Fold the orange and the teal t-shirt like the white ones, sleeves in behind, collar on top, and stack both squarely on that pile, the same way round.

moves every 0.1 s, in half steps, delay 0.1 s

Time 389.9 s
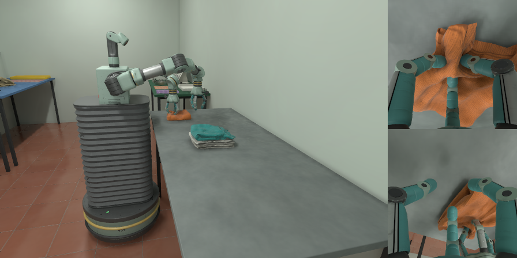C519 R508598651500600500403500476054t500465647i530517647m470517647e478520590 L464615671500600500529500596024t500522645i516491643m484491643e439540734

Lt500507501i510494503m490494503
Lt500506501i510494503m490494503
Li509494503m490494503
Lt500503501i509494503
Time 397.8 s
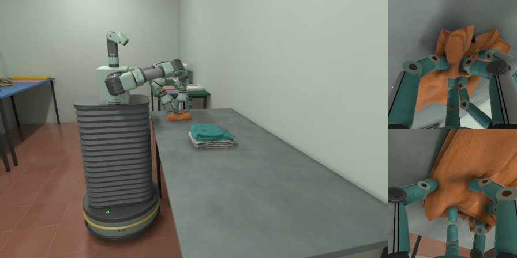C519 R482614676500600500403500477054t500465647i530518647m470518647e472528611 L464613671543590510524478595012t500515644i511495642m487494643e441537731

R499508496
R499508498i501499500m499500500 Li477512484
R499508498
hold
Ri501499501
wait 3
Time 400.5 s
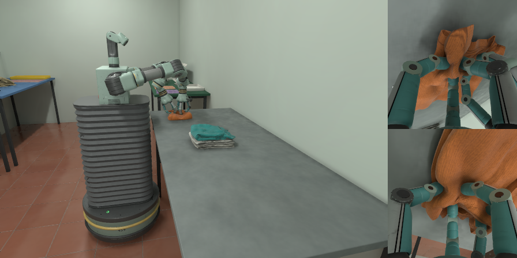C519 R482615676500600500403500477028t500477646i519511645m481512645e472528611 L464613671543590510524478595012t500515644i511495642m487495643e441537731

Rt500508497m511493495
Rt500512495i485491492m515491492
Rt500512495i484491492m515491492
Rt500516492i479488487m521487487
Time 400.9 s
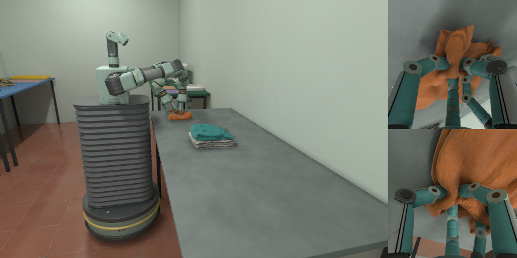C519 R482615676500600500403500477017t500483643i514508643m486509643e472528611 L464613671543590510524478595012t500515644i511495642m487495643e441537731

Rt500517491i477487485m523486485
Rt500518491i477487485
Rm523486484
hold
Rt500518490i477487484m524485484
hold
Rm524485483
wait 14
R499496496500498500500 L499494498500498500500
R499486496499498503500 L499492498501498502500
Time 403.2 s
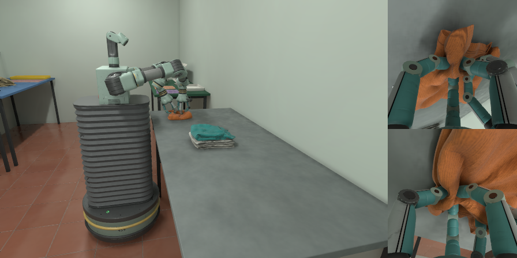C519 R482615676500600500403500477012t500486643i512506643m488508643e472528611 L464613671543590510524478595012t500515644i511495642m487495644e441537731

R501480496499498504500 L499488498
R501474497498498507500i477487484 L499488496501498502500
R501472496500498506500t500518490 L499484496501498504500
R501470496501498508500 L499484496502496506500
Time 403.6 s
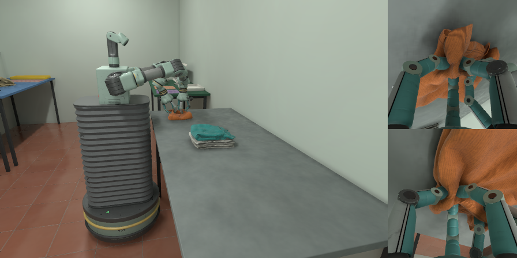C519 R482613675497600499403497476011t500486643i512506643m488508643e472528611 L464612671541590510523479595012t500515644i511495642m487495643e441536730

R500472494502500508500t500518490i477487483m524485483 L499480496502498506500
R500472494503502510500i476487483 L498480494504498505500
R500472494505502509500 L500476494504498505500
R500470494503500510500t500519489 L499476492504498505500
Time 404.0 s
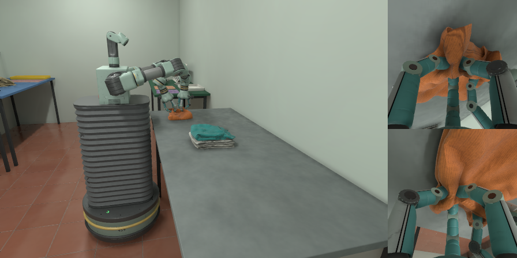C519 R482608675492600500403492476011t500486644i512506643m488508644e472526610 L464609671538592512523478595012t500515644i511495642m487495643e441534730

R501470491502500508500m525485482 L499474492504498507500
R501470491502500508500i476487482 L499472490
R503472491502502508500 L501468491504498505500
R503472491503502510500 L501466489504498505500
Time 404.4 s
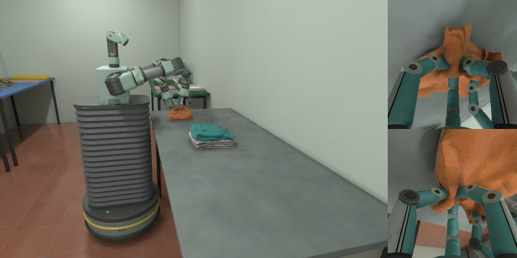C519 R482604674487599502404488476011t500487643i512506644m488508644e473525607 L464605670535593514522477595012t500515644i511495642m487495643e442530728

R503472489503502510500 L501464489504498507500e501468489
R503474489503500510500 L501464489
R501480491 L499474492503500503500
hold
